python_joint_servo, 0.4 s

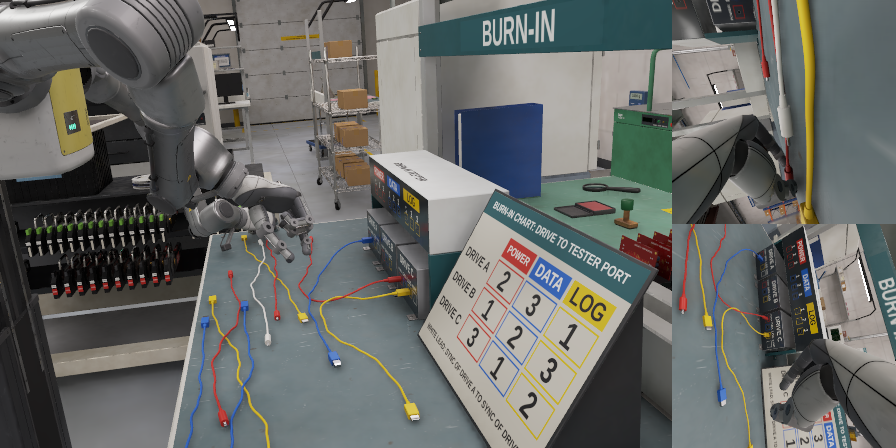R joints 78 66 -126 138 -5 -73 78, 511 -250 208, 35 -45 -82, 80 60 0, 11, tips 15 31 134, 16 70 135, 7 47 80, -11 43 71. L joints 22 65 -89 91 -26 -78 78, 469 573 11, 11 87 -48, -99 10 -5, 11, tips 15 -31 134, 16 -70 136, 7 -47 80, -11 -43 71. Torso joints 906. Base. Camera 459 -1195 523, 12 95 -28, 99 -15 -7
right.servo_j([1.356, 1.153, -2.192, 2.405, -0.095, -1.279, 1.353])
right.gripper.move(0.011)
right.move_thumb(0.015, 0.031, 0.134)
right.move_index(0.016, 0.070, 0.135)
right.move_middle(0.007, 0.047, 0.080)
right.move_ring(-0.011, 0.043, 0.071)
left.servo_j([0.392, 1.136, -1.558, 1.582, -0.457, -1.358, 1.365])
left.gripper.move(0.011)
left.move_thumb(0.015, -0.031, 0.134)
left.move_index(0.016, -0.070, 0.136)
left.move_middle(0.007, -0.047, 0.080)
left.move_ring(-0.011, -0.043, 0.071)
torso.move(0.906)
base.move(0.000, 0.000, 0.000)

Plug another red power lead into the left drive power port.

right.servo_j([1.358, 1.152, -2.191, 2.404, -0.092, -1.278, 1.352])
right.move_middle(0.006, 0.047, 0.080)
left.servo_j([0.391, 1.135, -1.558, 1.578, -0.457, -1.350, 1.371])
left.gripper.move(0.000)
left.move_thumb(0.016, -0.036, 0.134)
left.move_index(0.017, -0.062, 0.136)
left.move_ring(-0.011, -0.044, 0.071)
